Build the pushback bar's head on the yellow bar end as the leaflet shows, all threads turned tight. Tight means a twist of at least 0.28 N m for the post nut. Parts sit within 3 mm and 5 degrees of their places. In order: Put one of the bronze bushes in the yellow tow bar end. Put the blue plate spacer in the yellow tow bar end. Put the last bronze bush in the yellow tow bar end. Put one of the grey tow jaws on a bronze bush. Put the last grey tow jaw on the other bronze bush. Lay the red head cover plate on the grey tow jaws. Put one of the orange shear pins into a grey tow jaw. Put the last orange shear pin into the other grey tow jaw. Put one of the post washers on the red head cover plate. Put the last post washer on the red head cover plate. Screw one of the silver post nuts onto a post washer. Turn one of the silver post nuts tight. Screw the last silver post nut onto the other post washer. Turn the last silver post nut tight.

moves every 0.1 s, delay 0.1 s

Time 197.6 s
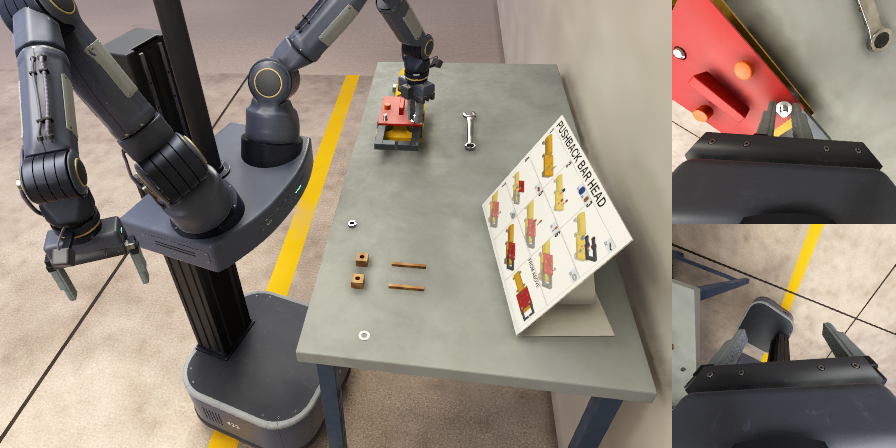C541 R392660399500600500404500473110e374563465 L545703601500600500557500418021e513584563

L499499500500499500540
L499500500500500500540
L499500500500500500537
hold
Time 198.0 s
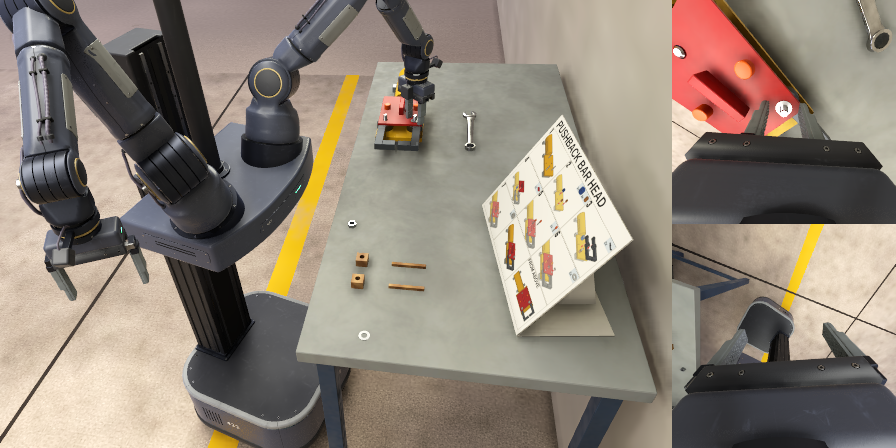C541 R392660399500600500404500473110e374563465 L545703601500600500558500418050e513584563

hold
hold
hold
hold
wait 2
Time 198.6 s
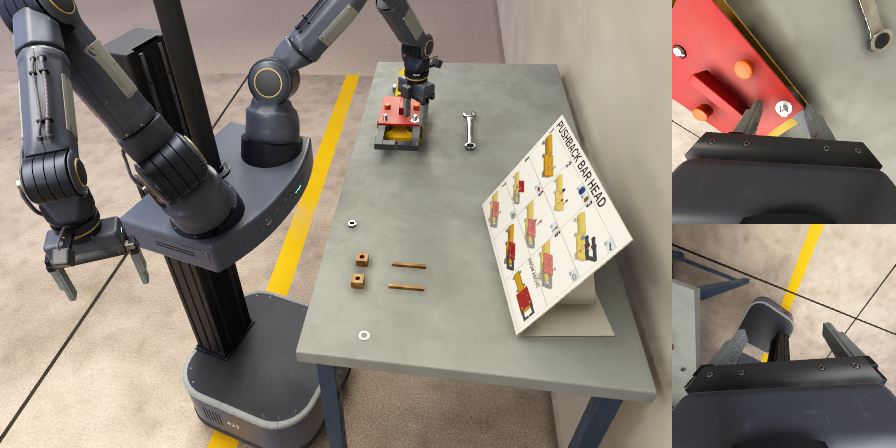C541 R392660399500600500404500473110e374563465 L545703601500600500558500419065e513584563

L500493501
L499482501
L499472497500501499500
L498467493500502500500
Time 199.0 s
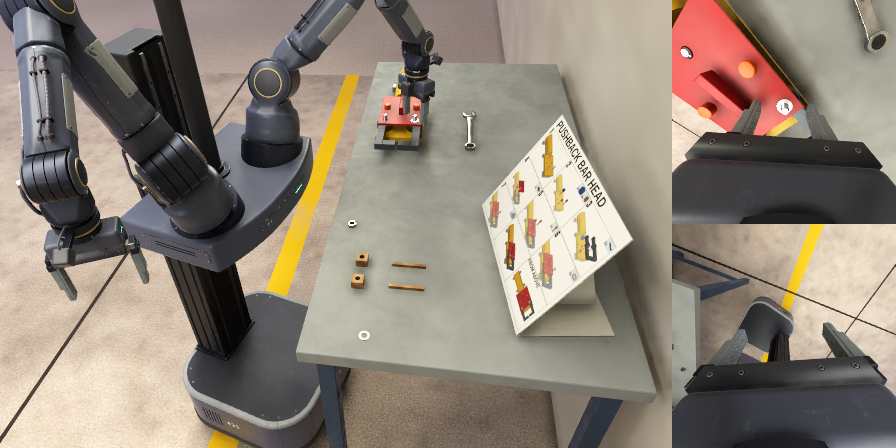C541 R392660399500600500404500473110e374563465 L545699602500600500558500419065e511582563

L495471481500504500500
L490481464500507500500
L487491448500509500500
L485500441500511500500
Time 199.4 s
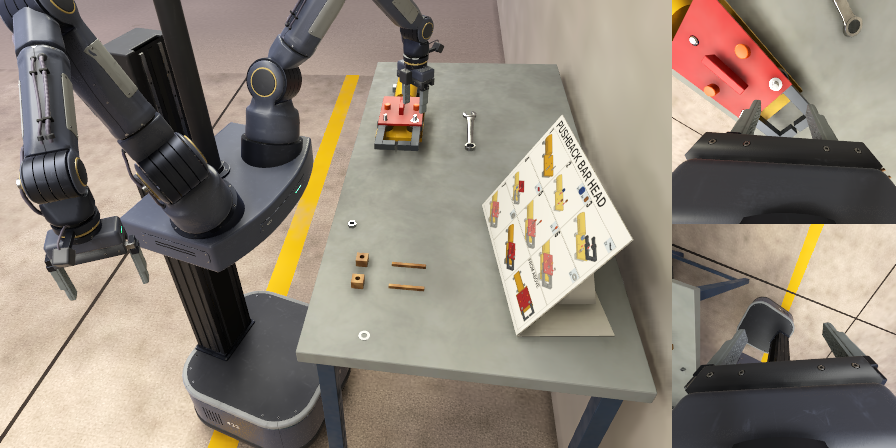C541 R392660400500600500404500473110e374563465 L543688593500600500553499415065e501572558

L484505437500514500500e485490473
L484507436500515500500e487493471
L484507436500516501500
L484507437500517501500
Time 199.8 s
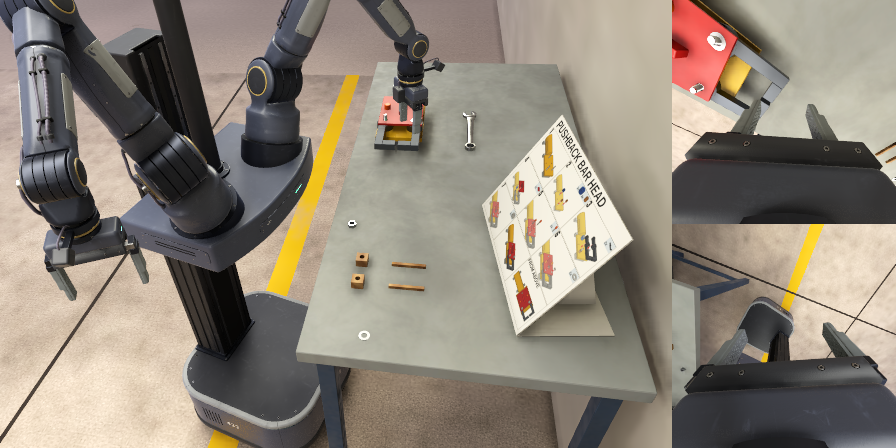C541 R392660399500600500404500473110e374563465 L537689566501600500535500406065e494567546

L485508438500518500500
L484508436499519500500
L484507437499519500500
L485507438499520500500
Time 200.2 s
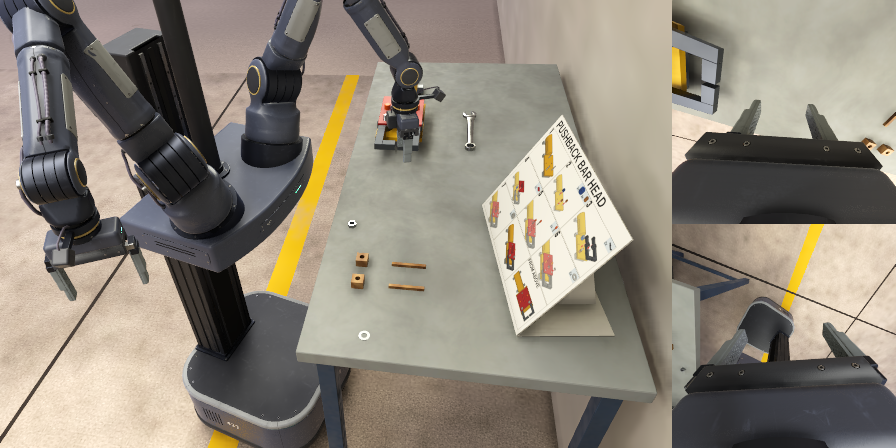C541 R392660399500600500404500473110e374563465 L530692538500600500509500400065e490567534

L485508439500520500500
L485508438500520500500
L484508436499520500500e488510466
L484507437499520500500
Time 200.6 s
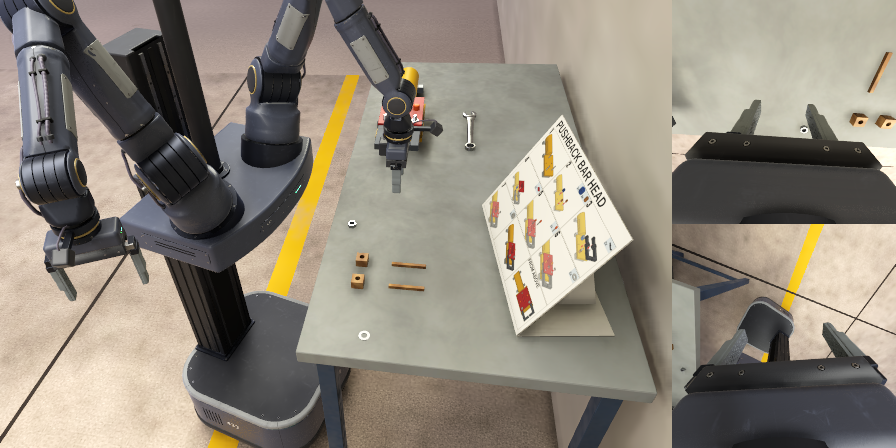C541 R392660399500600500404500473110e374563465 L524696510500600501478501402065e486570520

L484507438499520500500
L485507438499520500500
L485507438499519500500
L485508438499518500500
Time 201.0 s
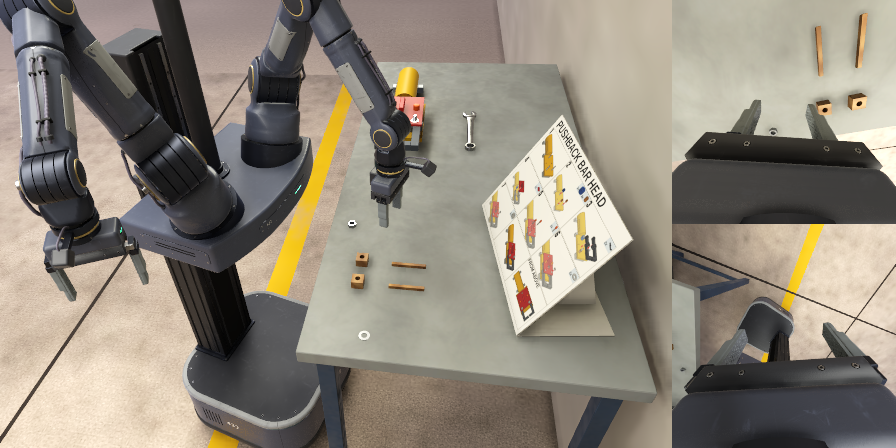C541 R392660399500600500404500473110e374564465 L518699482500600500450501413065e481576506

L484508438500518500500
L484507437500517500500e489525469
L485507437499516500500e489527471
L485507439499515500500e492530473
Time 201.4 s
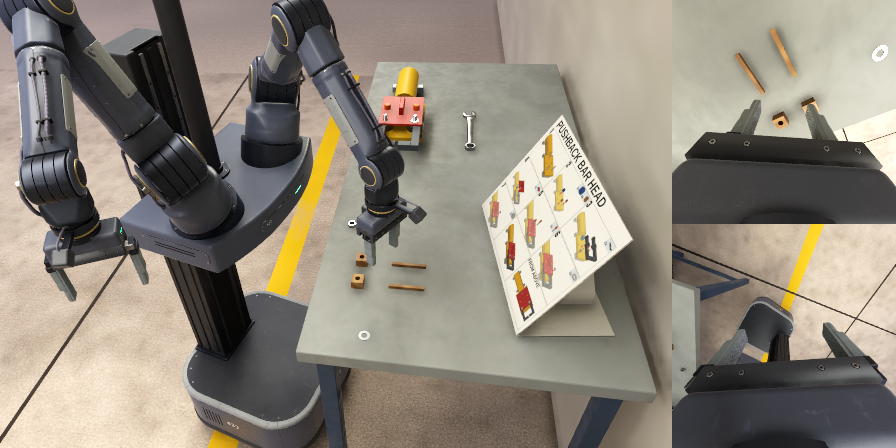C541 R392660399500600500404500473110e374563465 L511703454500600501429501430065e476585492

L485507439499513500500e493534474
L486507442499511500500e494536476
L488506452499508500500
L492503466499505500500
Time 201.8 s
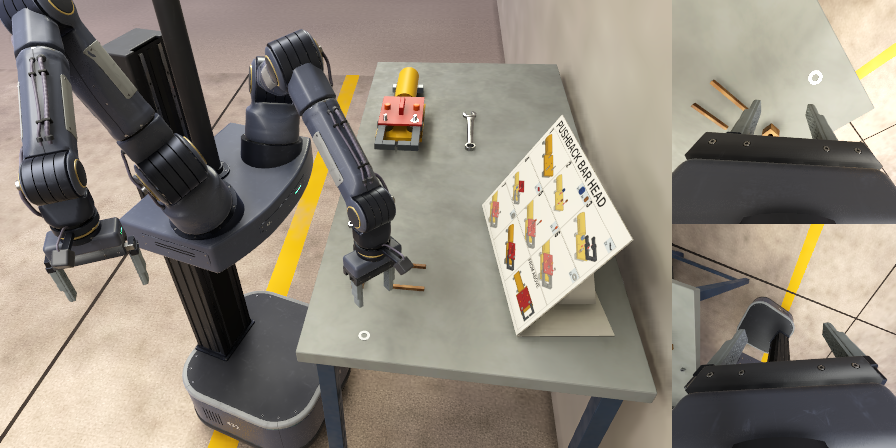C541 R392660399500600500404500473110e374564466 L505707427500600501416500446065e473600480

L495501480499503500500
L498500493
hold
hold
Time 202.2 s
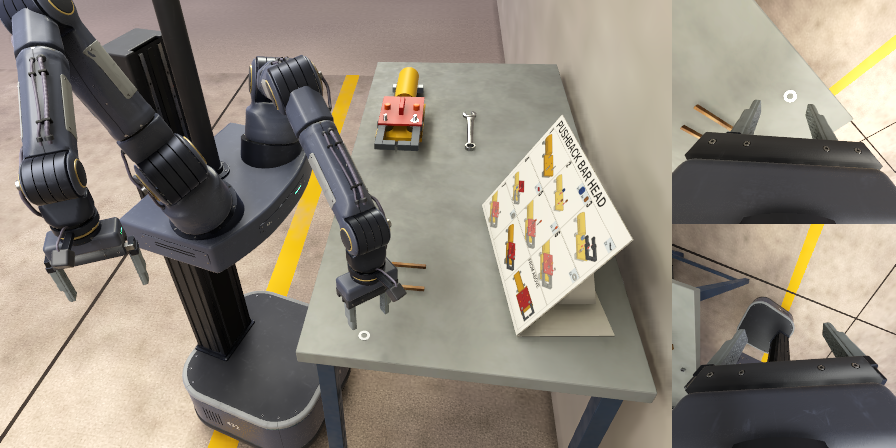C541 R392660399500600500404500473110e374564466 L503708417500600500413500450065e473608476

L500499501
hold
L500504501
L500514502
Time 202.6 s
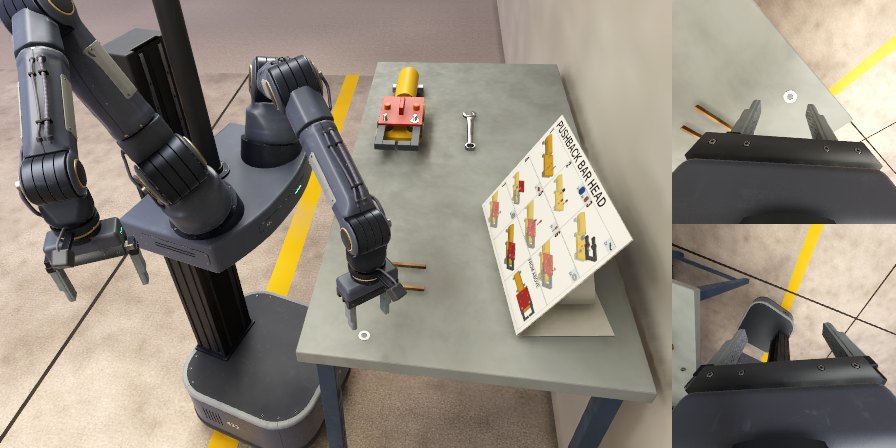C541 R392660399500600500404500473110e374564466 L503708417500600500413500450065e473608476

L499521502
L499524502
L500520501
L500514501
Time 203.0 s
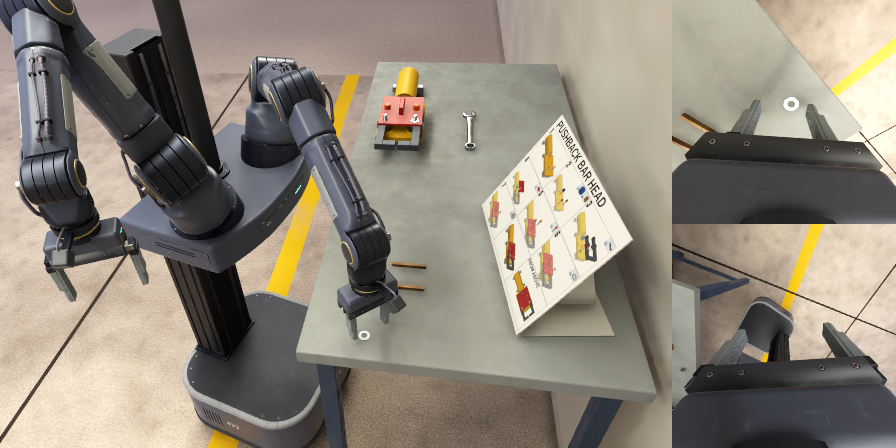C541 R392660399500600500404500473110e374564466 L503717417500600500413500450065e474613475

L500508501
L500504501
hold
hold
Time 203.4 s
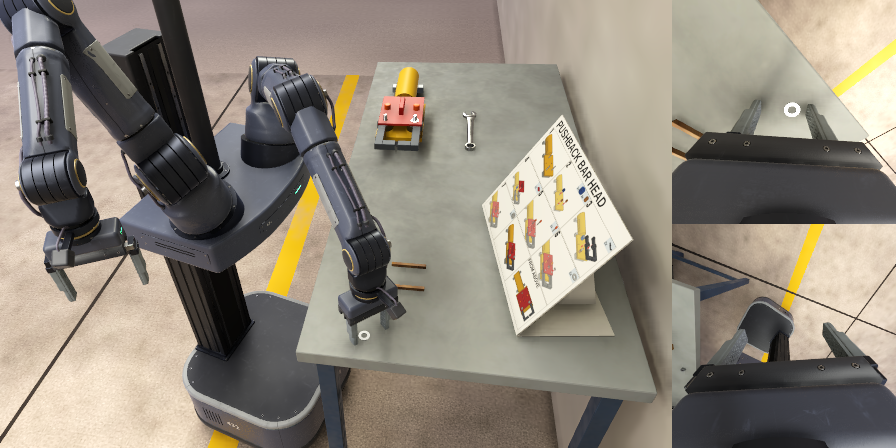C541 R392660399500600500404500473110e374564466 L503720417500600500413500450065e474616474

L499500501500500500460
L499500501500500500460
L499500501500500500460
L500500502500500500460
L500500502500500500460
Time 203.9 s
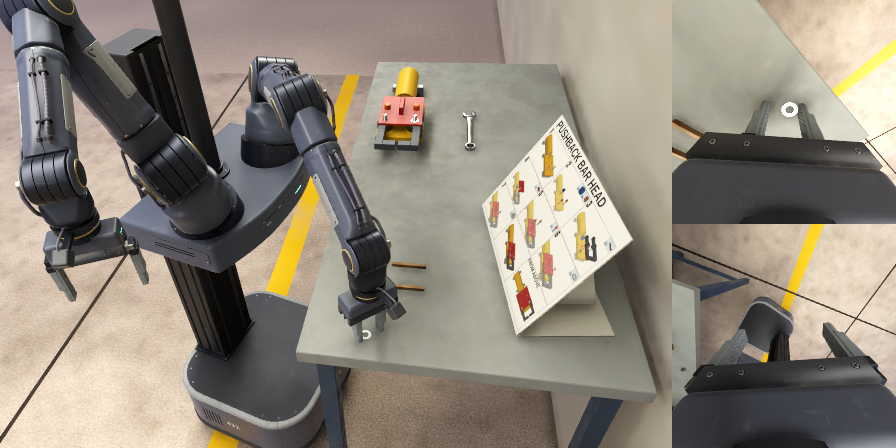C541 R392660399500600500404500473110e374564465 L503720417500600500413500450034e474616474

hold
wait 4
L499500501500500500510
L499500501500500500509
hold
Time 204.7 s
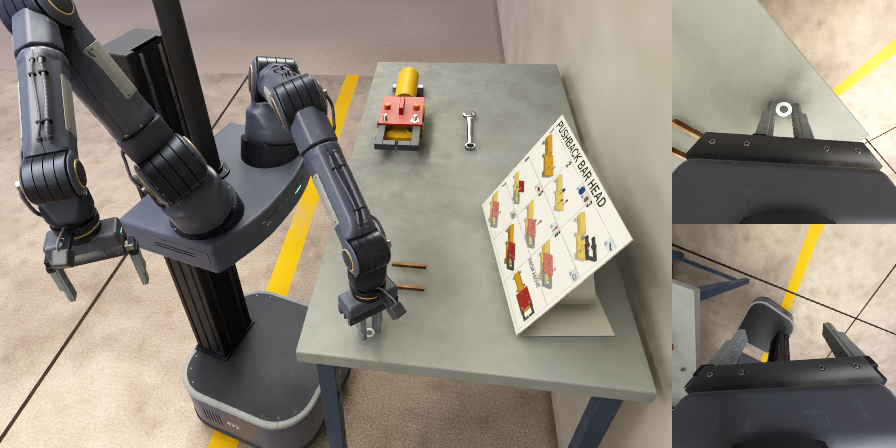C541 R392660399500600500404500473110e374564465 L503720417500600500413500450023e474616474

hold
L501500501500506500500
L500500501500515500500
L500500502500521500500
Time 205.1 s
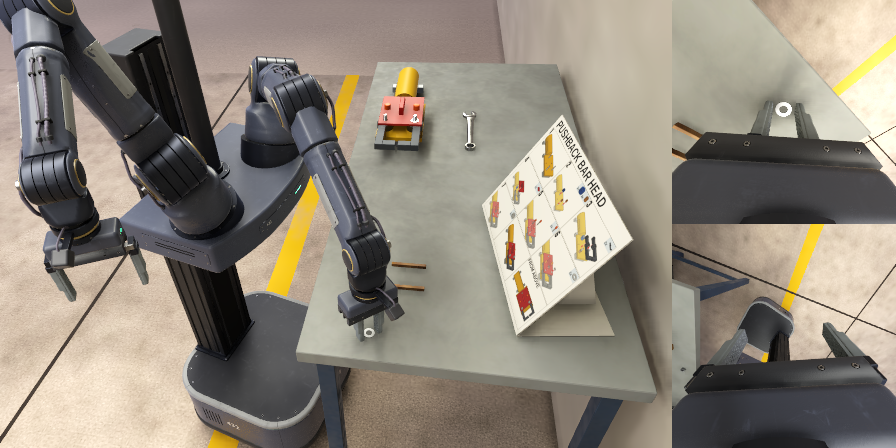C541 R392660399500600500404500473110e374564465 L503720417500600500410500456032e475616474

L499500502500523500500
L499500501500518500500
L499500501500509500500
hold
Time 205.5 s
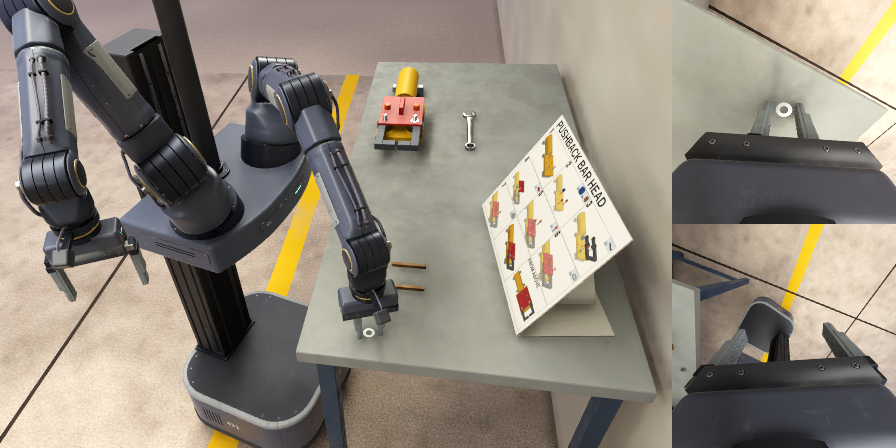C541 R392660399500600500404500473110e374564465 L503720417500600500402500483032e477616475

hold
L500500502500500500469
hold
hold
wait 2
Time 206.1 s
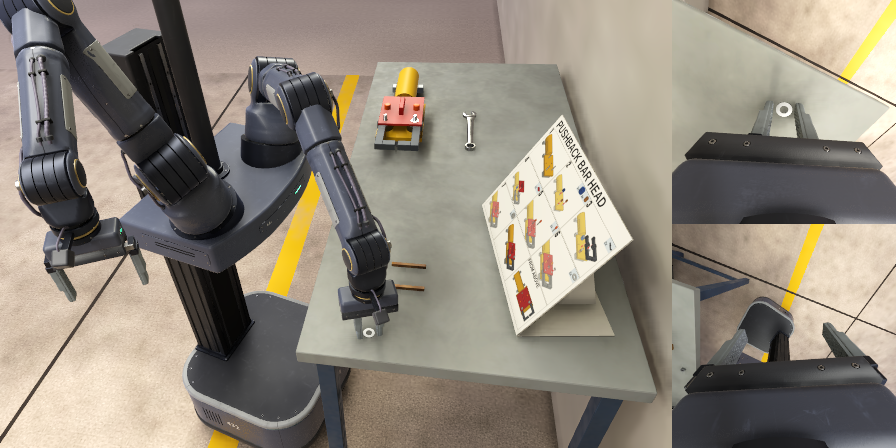C541 R392660399500600500404500473110e374564465 L503720417500600500401500484023e477616475

hold
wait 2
L500489501
L500477502
L500466504500498500500
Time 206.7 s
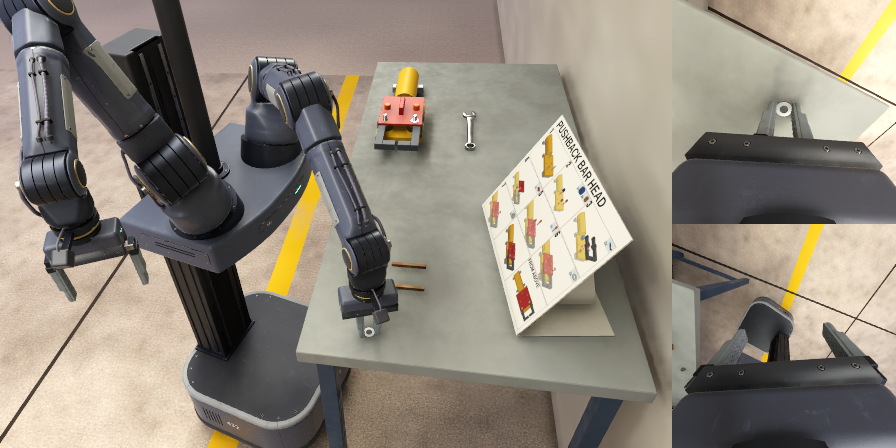C541 R392660399500600500404500473110e374564466 L503719417500600500401500484021e477614475

L500463510500497500500
L502467525500494500500e494463516
L505475542500491500500e495458521
L507483555500488500500e498459525
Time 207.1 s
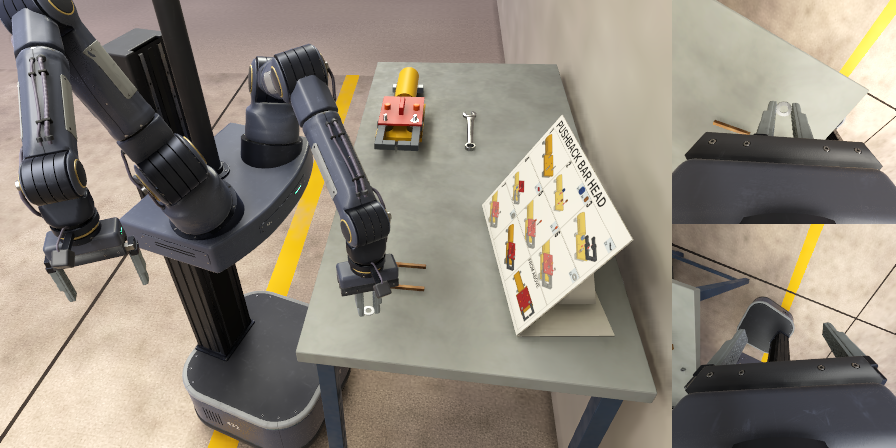C541 R392660399500600500404500473110e374564465 L503705422500600500402500478021e475601480

L508488562500486500500
L507492564501483500500
L507493566501481500500
L507494565500481500500
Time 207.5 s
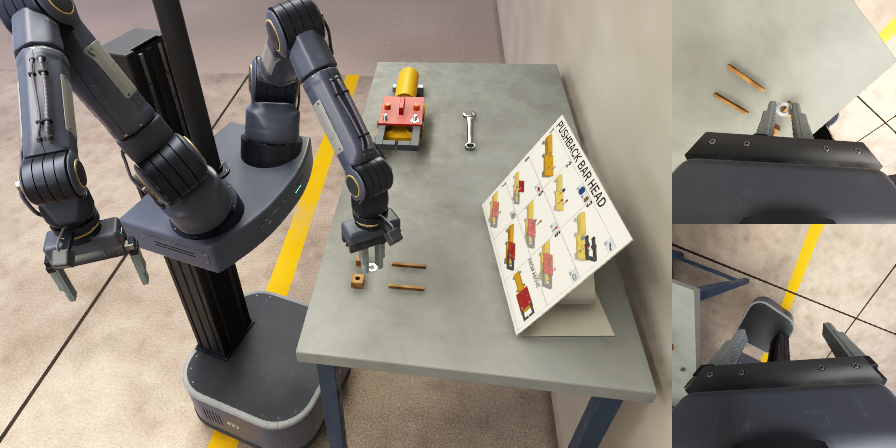C541 R392660399500600500404500473110e374563465 L506699448500600500409500458021e475584493

L507494566500480500500
L507495565501479500500
L507494565501478501500e502483527
L508494566501477501500
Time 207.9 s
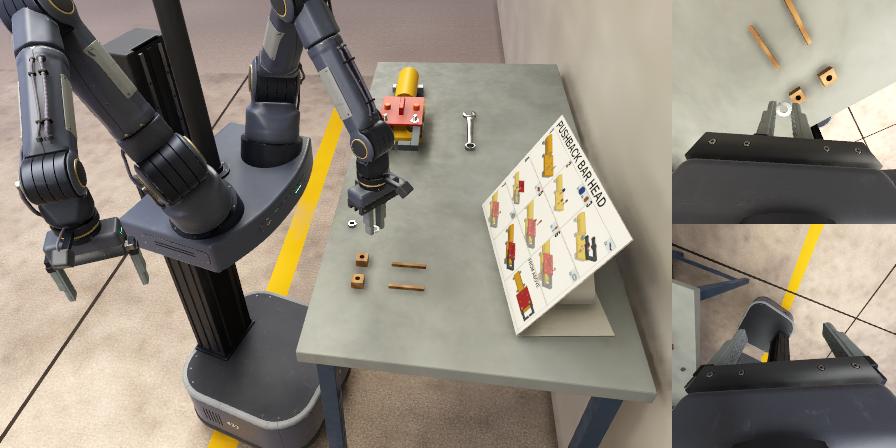C541 R392660399500600500404500473110e374563465 L509697475501600499426500433021e476573506

L508494565500476500500
L508494564500476500500
L508495564501477500500
L507495564501477500500
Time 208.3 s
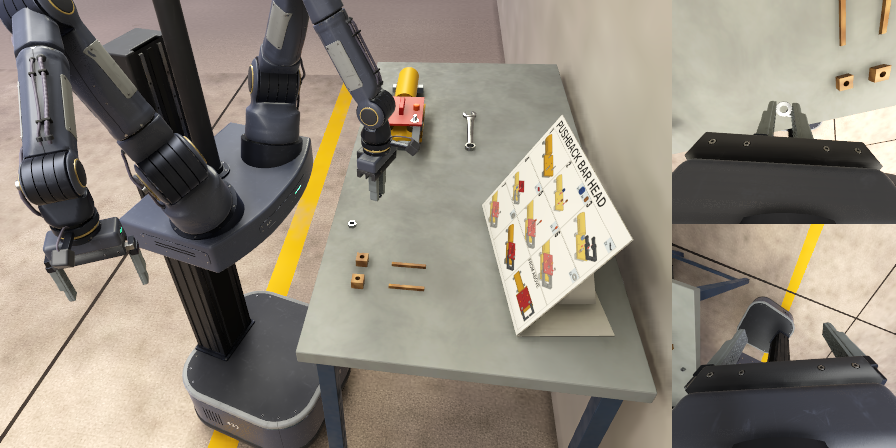C541 R392660399500600500404500473110e374563465 L512694504500600499454499411021e479567520

L507494565501476500500
L508494564501477500500
L509494565501477500500
L508494563501478500500
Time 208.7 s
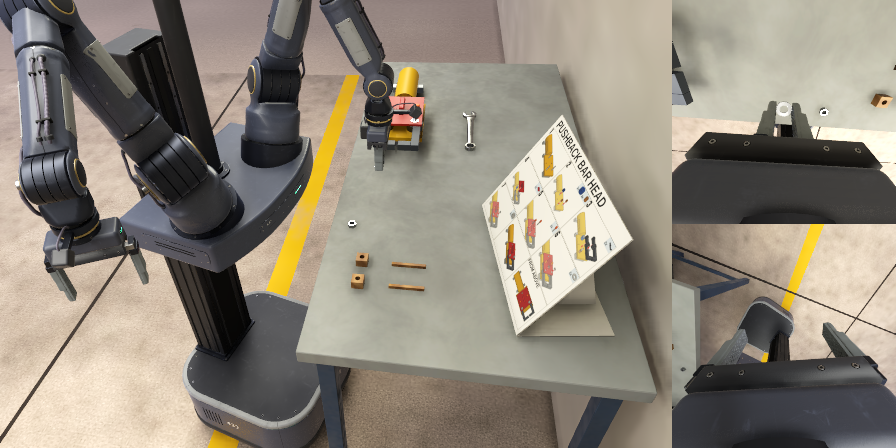C541 R392660399500600500404500473110e374563465 L515692531500600499488499401021e481563535

L508494564501478500500e504498527
L508495564501479500500e505500525
L509495564501480500500e507502525
L509494565501482500500e508503525
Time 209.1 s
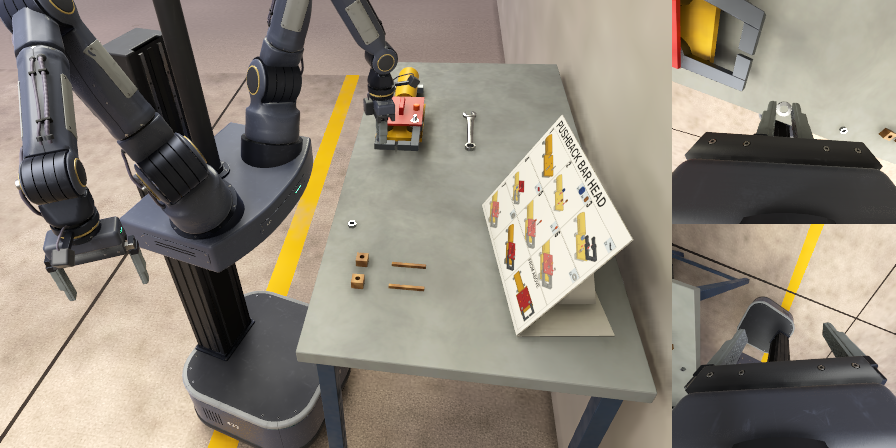C541 R392660399500600500404500473110e374564465 L518690559500600499521499402021e483562549

L508494564501483500500e510505523
L508497565500484499500e515508521
L508500562500486500500e520512519
L507505554501489500500e524515518
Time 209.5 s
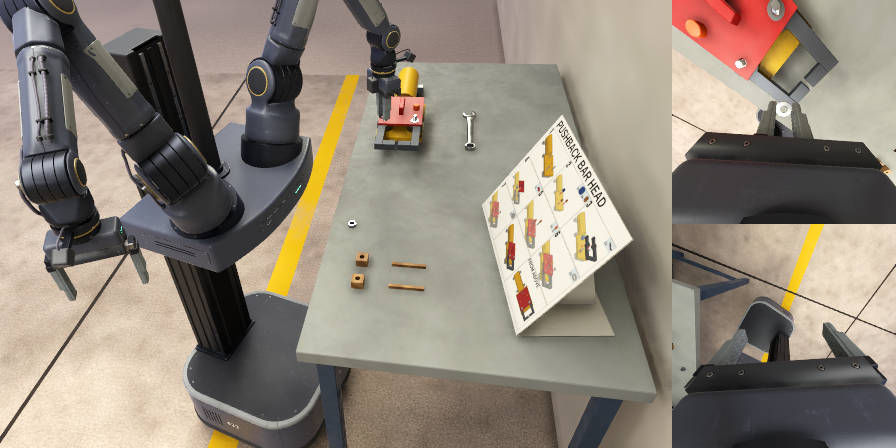C541 R392660399500600500404500473110e374563465 L521688587500600499546499411021e487564560

L505511541501492500500
L503517523501495500500
L501519508
L500512501500499499500
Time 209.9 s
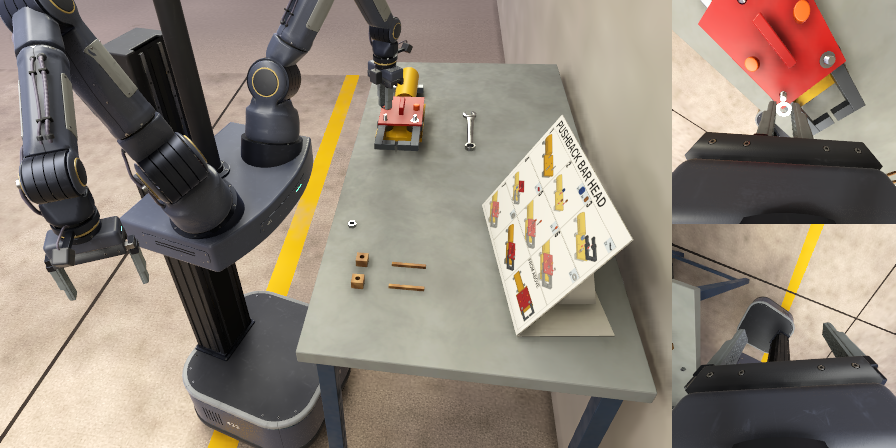C541 R392660400500600500404500473110e374563465 L523692605499600500557500418021e497571566

L499504500
hold
hold
hold
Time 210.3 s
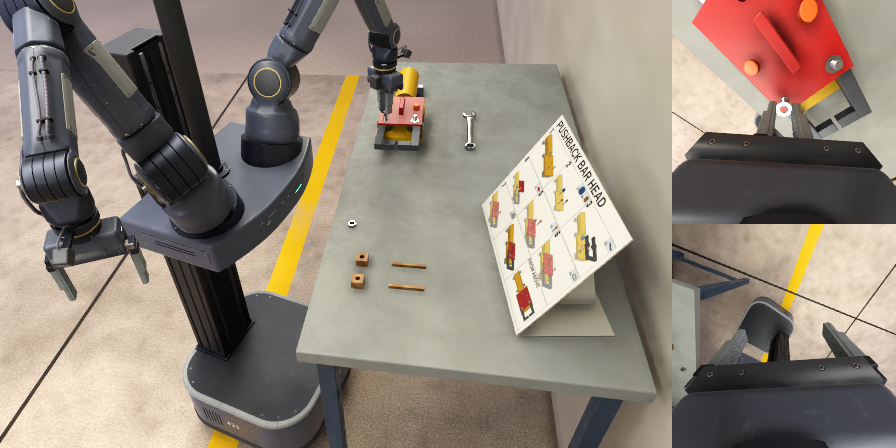C541 R392660399500600500404500473110e374563465 L523696606500600500558500419021e499572568

L501501499
L501503498
L500504499
L499503500
L499503500
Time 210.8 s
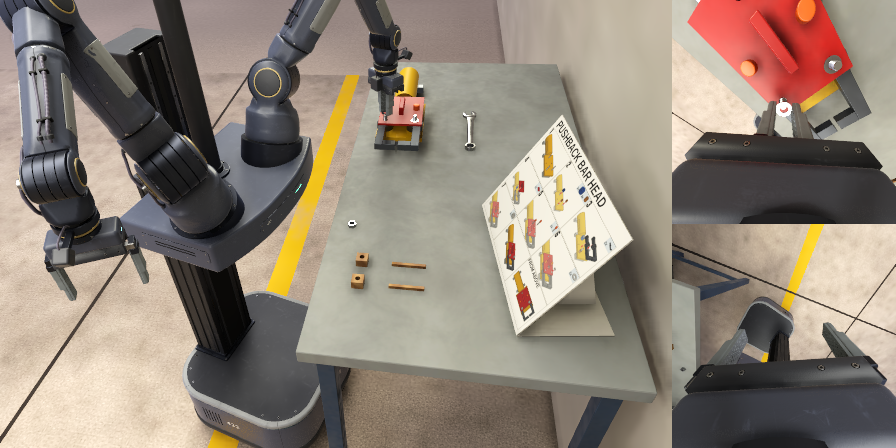C541 R392660399500600500404500473110e374563465 L523697605500600500558500419021e500573568

hold
L500501500
L500501500
L500502500
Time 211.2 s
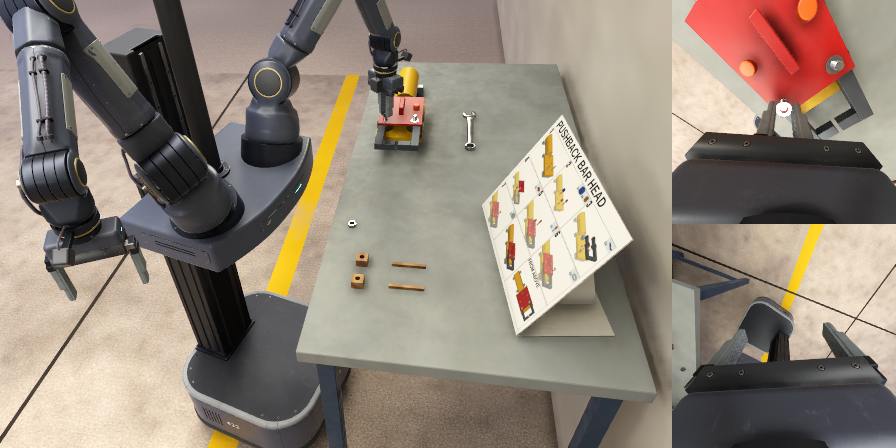C541 R392660399500600500404500473110e374563465 L523698605500600500558500419021e501574568

L499502500
L499503500
L499504500
L500505500
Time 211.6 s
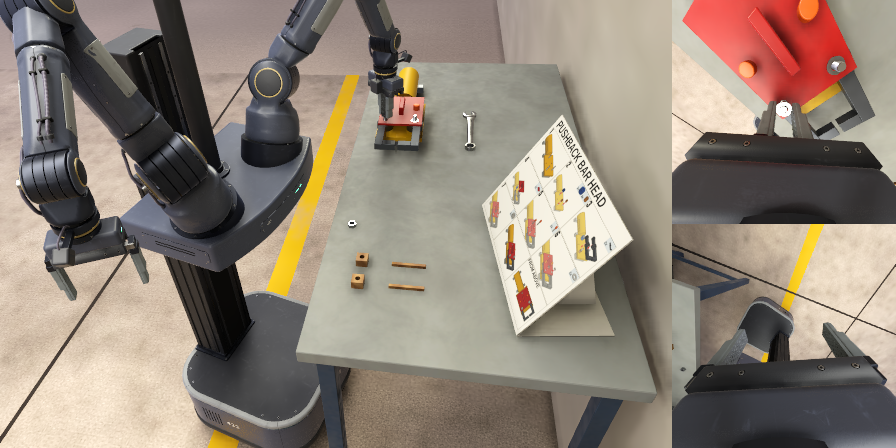C541 R392660399500600500404500473110e374563465 L523699605500600500558500419021e502574569

L500506500
L500505500
L499505500
hold
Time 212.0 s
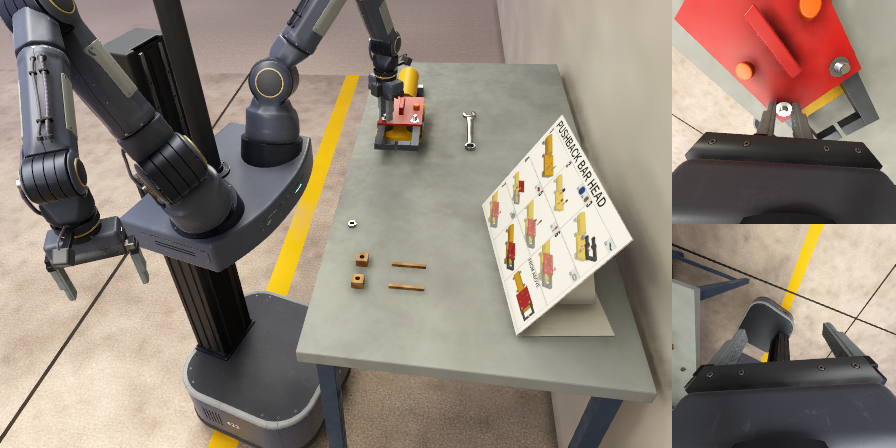C541 R392660399500600500404500473110e374563465 L523702605500600500558500419021e503576570

hold
hold
L500499499500500500519
hold
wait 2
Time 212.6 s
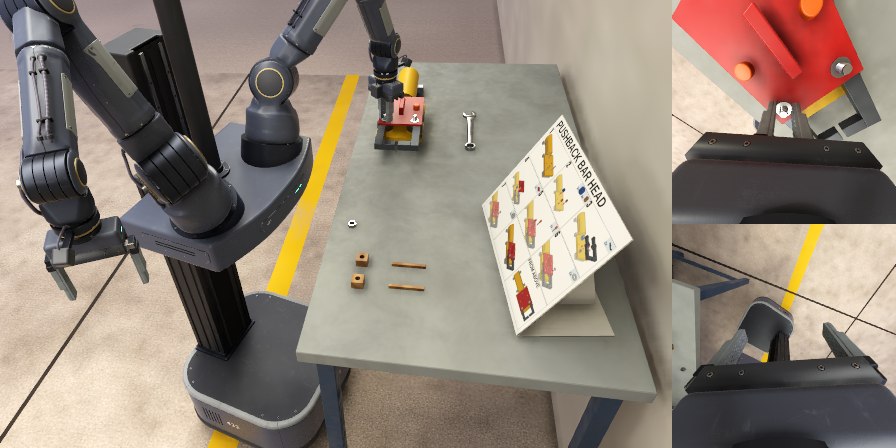C541 R392660400500600500404500473110e374563465 L523702605500600500558500419021e504576570

hold
hold
L499493500
L499482500
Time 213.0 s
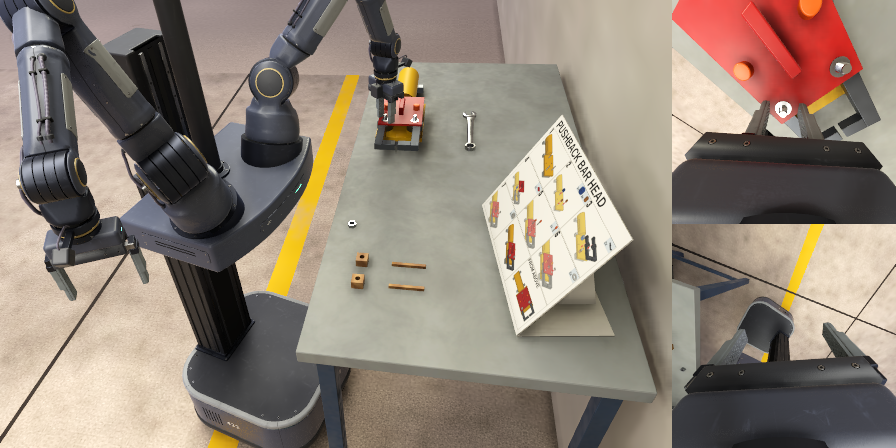C541 R392660399500600500404500473110e374563465 L523702605500600500558500419040e504576570

L499472498
L497467493
L493473480500499500500
L488486462500498500500e476483479
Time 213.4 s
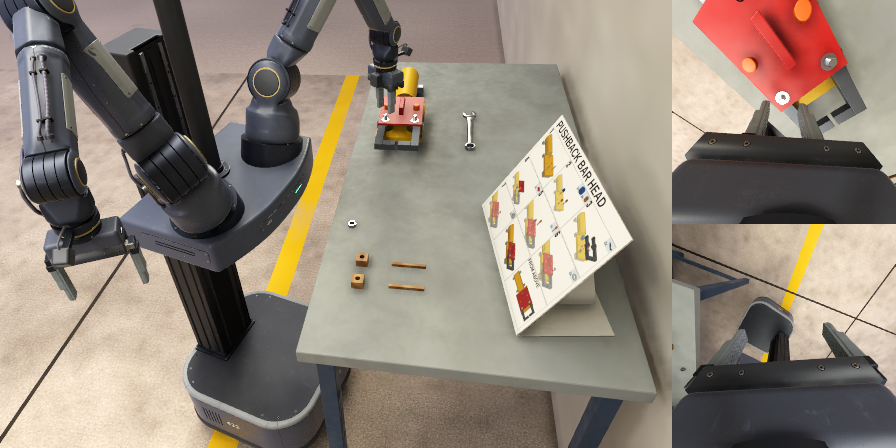C541 R392660399500600500404500473110e374563465 L523692604500600500558500419040e496570566

L485499448500497500500e482487475
L483507440500495501500e487491473
L481511435500494501500e491494470
L481513434500494500500e494497466
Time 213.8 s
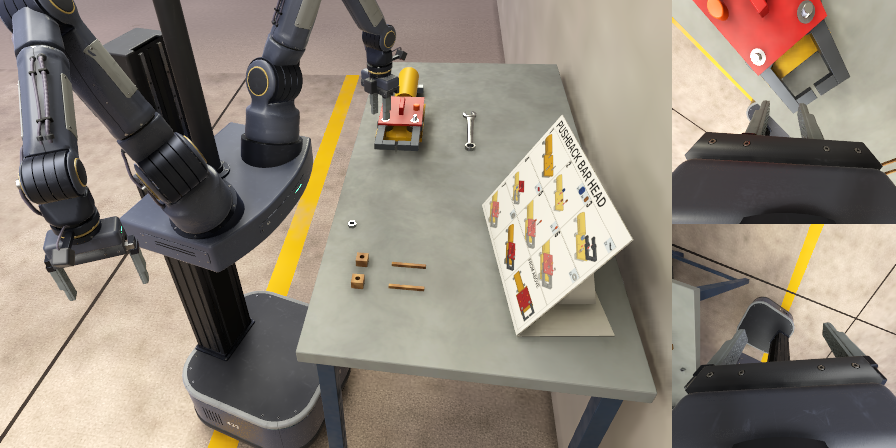C541 R392660399500600500404500473110e374563465 L517690583500600500562500422040e487564556

L481514435500494500500
L482514437499494500500
L482513437499494500500
L481514435499494500500
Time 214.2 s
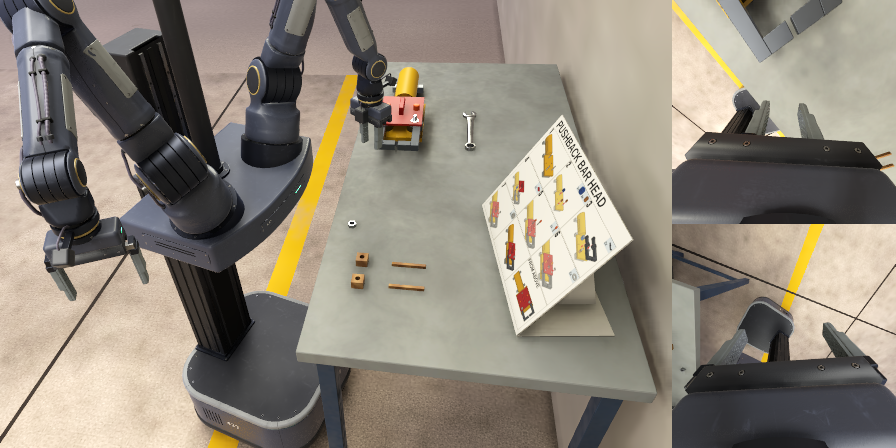C541 R392660399500600500404500473110e374563465 L510696555500600501569500428040e486564541

L481514435499495500500
L482514436499495500500
L482514436499495500500
L483513438499496500500
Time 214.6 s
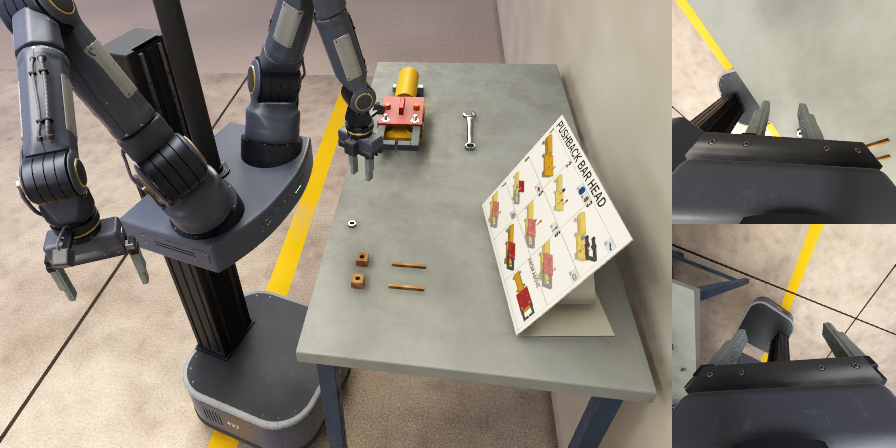C541 R392660399500600500404500473110e374563465 L502702527500600501575501434040e482568520

L485511448498497500500
L488508462498498501500
L494505477
L498502490
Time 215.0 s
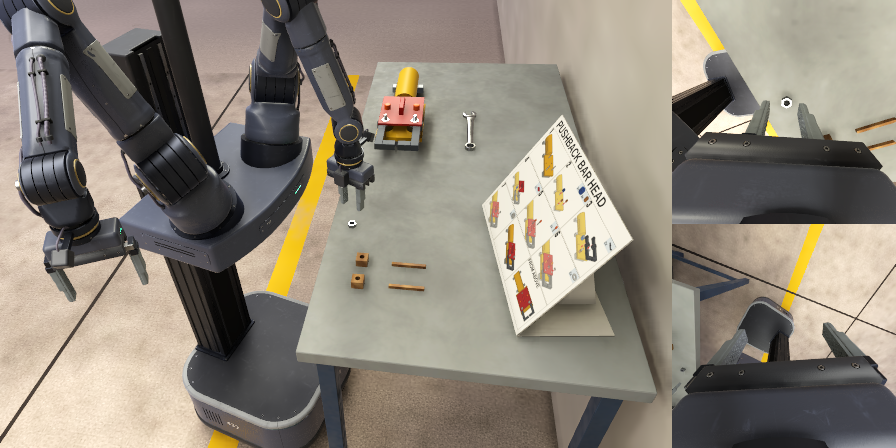C541 R392660399500600500404500473110e374563465 L496707505500600501579500438040e471574503

L500500497499500500500
hold
hold
hold
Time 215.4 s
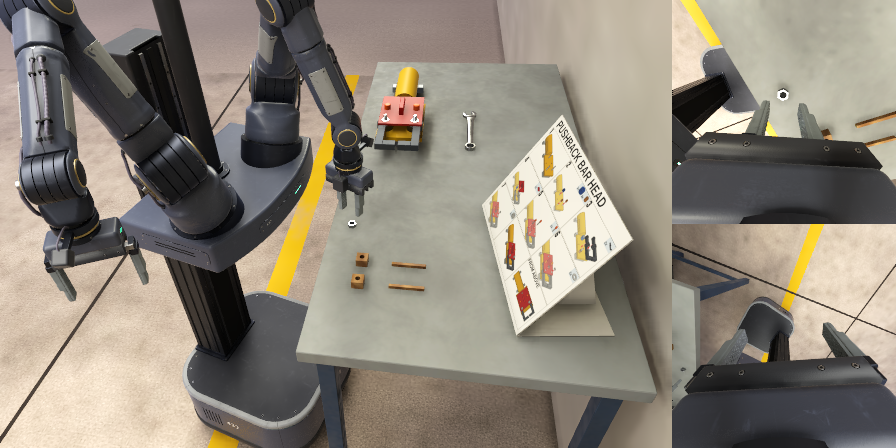C541 R392660399500600500404500473110e374563465 L495707502500600500579500438040e470574502

L500500502
L501500503
hold
hold
hold
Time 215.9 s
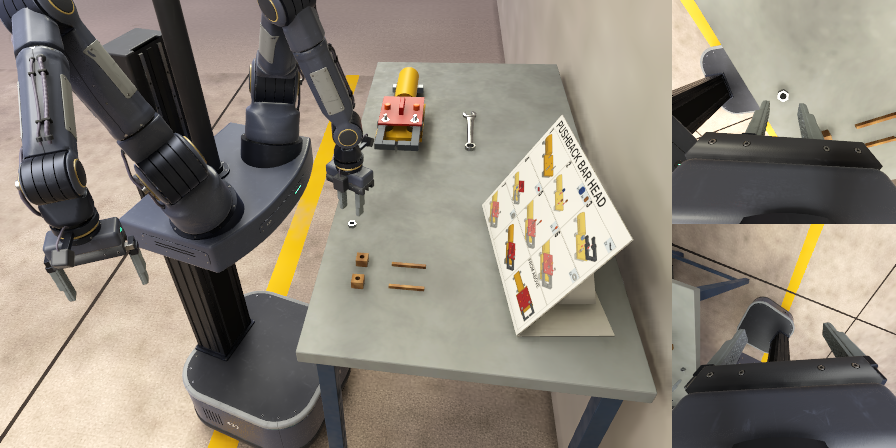C541 R392660399500600500404500473110e374563465 L495707503500600500579500438040e471574502

L499509501
L499519502
L500525502
L500524502
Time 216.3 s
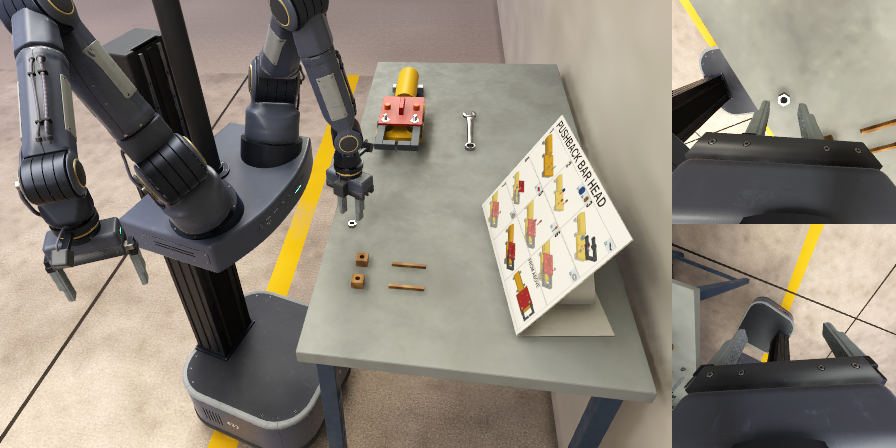C541 R392660399500600500404500473110e374563465 L495713503500600500579500438040e476577501

L500518501
L500510500
hold
L499501501
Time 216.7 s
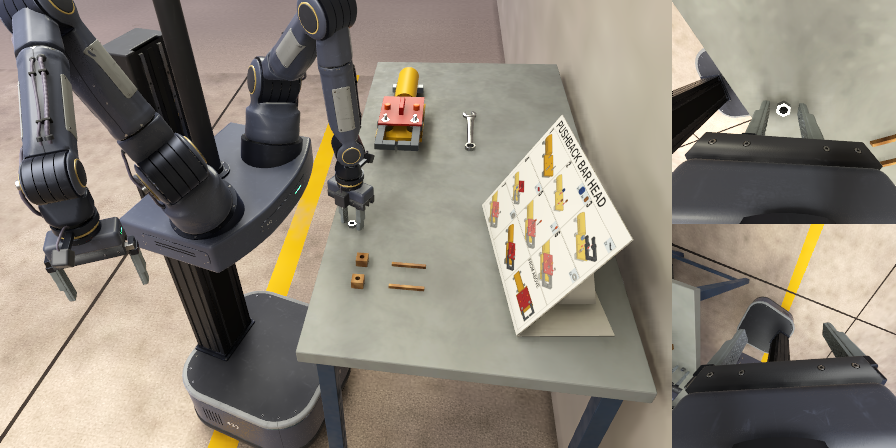C541 R392660399500600500404500473110e374563465 L495720503500600500579500438040e489583502

hold
hold
L500499501500499500460
hold
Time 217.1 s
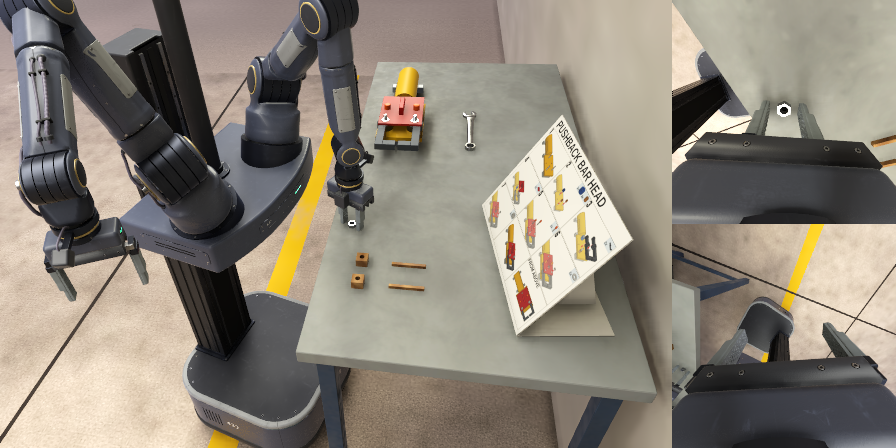C541 R392660399500600500404500473110e374563465 L495720503500600500579500438040e490583503

L500500501
hold
hold
hold
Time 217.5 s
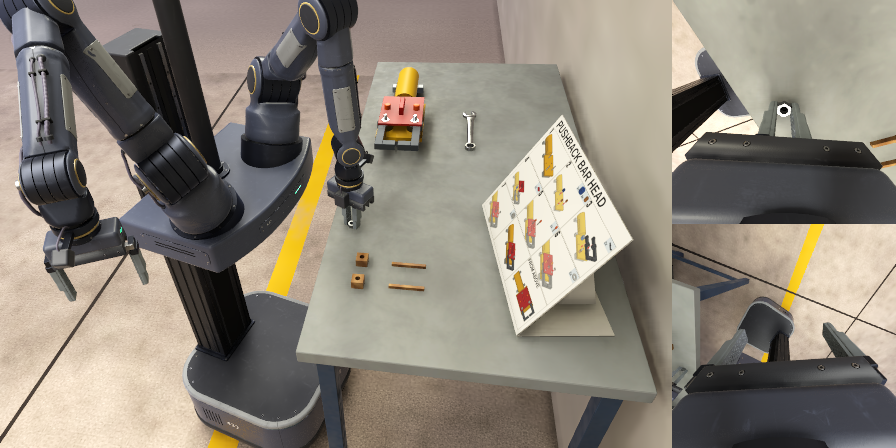C541 R392660399500600500404500473110e374563465 L495720503500600500579500439018e490583502

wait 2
L500490501
L500478501e462484494
L499468503500498500500e449479496
L501466508500494500500e452479503
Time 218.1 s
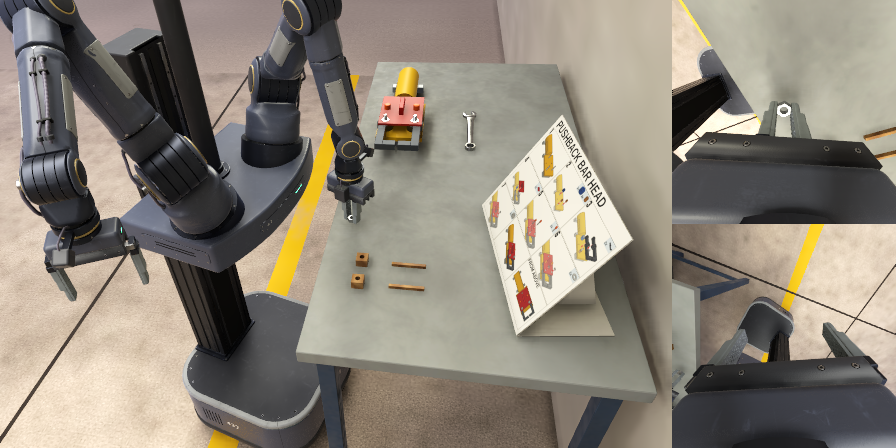C541 R392660399500600500404500473110e374563465 L495713504500600500579500439018e482579501

L506470522500486500500
L510475536500478500500
L513480546500471500500
L514486550501466500500
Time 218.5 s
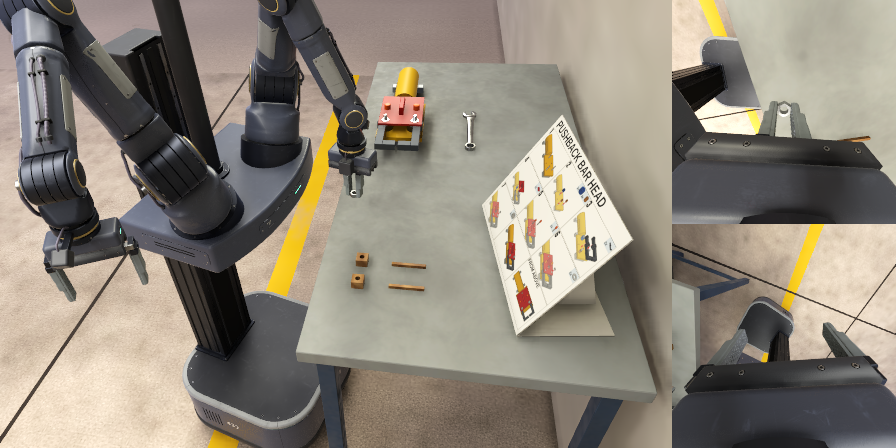C541 R392660399500600500404500473110e374564465 L498701515500600499592500461018e469571507

L514489551501463500500
L514491550501460500500
L514492548501460500500
L514493547501459500500
